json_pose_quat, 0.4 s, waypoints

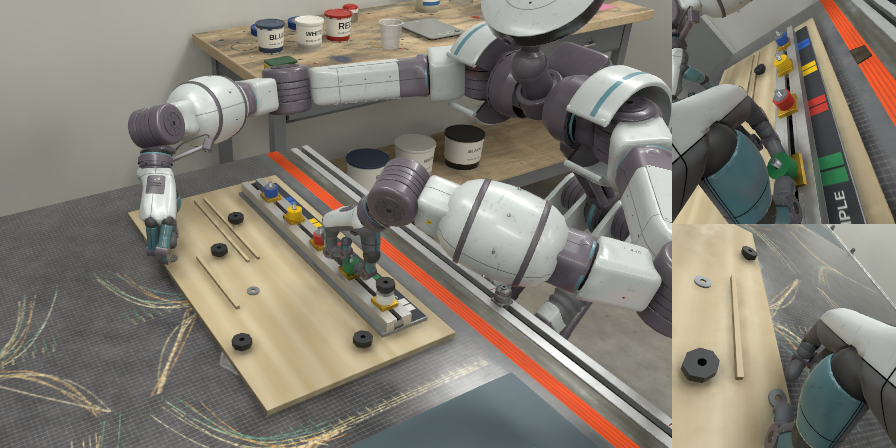R 953 -131 24, 3 4 -100, 51 86 5, 18, tips 24 32 133, 26 85 135, 9 54 93. L 702 127 54, 1 -4 -100, -24 97 -4, 12, tips 25 -35 133, 27 -78 136, 9 -56 78. Base. Camera 1296 1041 806, -45 -73 -52, -85 52 1
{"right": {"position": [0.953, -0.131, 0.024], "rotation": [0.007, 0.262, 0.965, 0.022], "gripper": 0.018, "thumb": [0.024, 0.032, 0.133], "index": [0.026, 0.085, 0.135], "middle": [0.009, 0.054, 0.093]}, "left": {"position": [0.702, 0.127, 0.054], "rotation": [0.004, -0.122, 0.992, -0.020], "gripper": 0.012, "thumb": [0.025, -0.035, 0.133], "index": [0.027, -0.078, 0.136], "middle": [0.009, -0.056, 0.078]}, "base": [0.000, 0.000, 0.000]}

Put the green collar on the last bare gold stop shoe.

{"right": {"position": [0.953, -0.131, 0.023], "thumb": [0.024, 0.031, 0.133]}, "left": {"position": [0.696, 0.127, 0.053], "gripper": 0.000, "thumb": [0.025, -0.039, 0.132], "index": [0.027, -0.072, 0.134]}}
